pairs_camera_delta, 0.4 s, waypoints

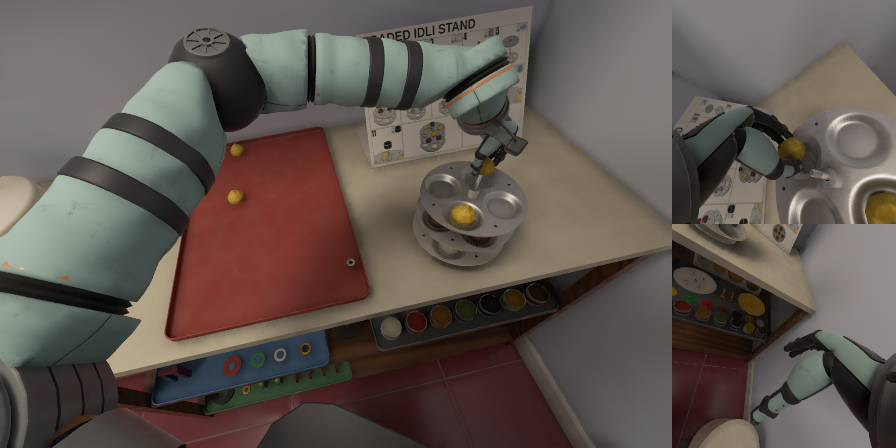R 487 276 289, -1 64 77, 38 -71 59, 81, tips 13 -10 103, 18 89 104, 3 90 105. L 263 -106 495, 8 60 79, -80 52 -31, 28, tips 12 -18 104, 20 -59 105, 5 -60 106. Base. Head 22 41. Camera 507, -8 -61 -79

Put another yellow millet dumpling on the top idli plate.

R: position x=+0 y=+0 z=+0 | L: position x=+2 y=+12 z=+16 grip=-15 thumb thumb_x=+0 thumb_y=-2 thumb_z=+0 index index_x=+0 index_y=+1 index_z=+0 middle middle_x=+0 middle_y=+1 middle_z=+0 | base forward=+0 left=+0 turn_left=+0.0
